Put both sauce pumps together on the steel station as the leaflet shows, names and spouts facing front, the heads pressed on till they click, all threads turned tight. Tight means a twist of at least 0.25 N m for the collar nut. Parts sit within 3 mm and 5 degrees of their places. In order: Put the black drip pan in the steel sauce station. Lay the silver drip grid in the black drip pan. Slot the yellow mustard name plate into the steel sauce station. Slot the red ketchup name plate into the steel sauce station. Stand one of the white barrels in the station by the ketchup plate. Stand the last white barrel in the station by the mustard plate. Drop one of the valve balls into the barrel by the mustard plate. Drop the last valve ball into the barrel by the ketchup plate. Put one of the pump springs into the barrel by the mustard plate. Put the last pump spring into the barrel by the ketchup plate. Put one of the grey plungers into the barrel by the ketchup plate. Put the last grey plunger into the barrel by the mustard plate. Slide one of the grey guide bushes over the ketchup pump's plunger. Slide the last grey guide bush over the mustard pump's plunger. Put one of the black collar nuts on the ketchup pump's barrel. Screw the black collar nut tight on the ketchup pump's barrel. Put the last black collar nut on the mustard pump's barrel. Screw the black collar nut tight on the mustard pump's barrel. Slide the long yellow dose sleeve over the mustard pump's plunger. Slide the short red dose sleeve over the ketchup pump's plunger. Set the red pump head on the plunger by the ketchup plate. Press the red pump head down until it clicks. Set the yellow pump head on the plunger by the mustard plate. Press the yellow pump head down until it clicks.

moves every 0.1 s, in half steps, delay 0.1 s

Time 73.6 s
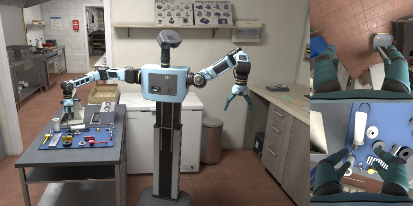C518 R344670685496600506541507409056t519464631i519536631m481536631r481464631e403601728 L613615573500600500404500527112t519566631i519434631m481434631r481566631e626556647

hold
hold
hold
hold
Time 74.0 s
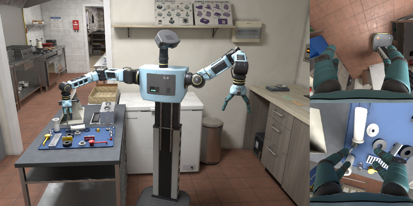C518 R343671684497600507541507409056t519464631i519536631m481536631r481464631e403601728 L610615572500600500404500527112t519566631i519434631m481434631r481566631e626556647

hold
hold
R497508478500478500500
R497514457503456501500
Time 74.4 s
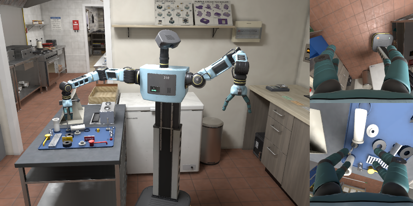C518 R343671684497600507541507409056t519464631i519536631m481536631r481464631e403601728 L611615572500600500404500527112t519566631i519434631m481434631r481566631e626556647

R496522434503434501500
R493528420503422503500
R493530414501416502500
R493532412501414504500
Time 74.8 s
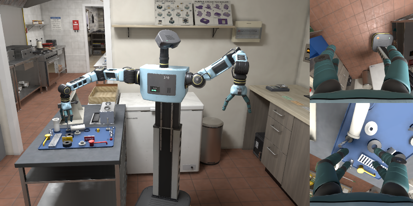C518 R342674675494600507566509425056t519464631i519536631m481536631r481464631e399600723 L611615573500600500404500527112t519566631i519434631m481434631r481566631e626556647

R493532412501414504500
R493532414501414504500
R493532414501414504500
R492534416499416504500
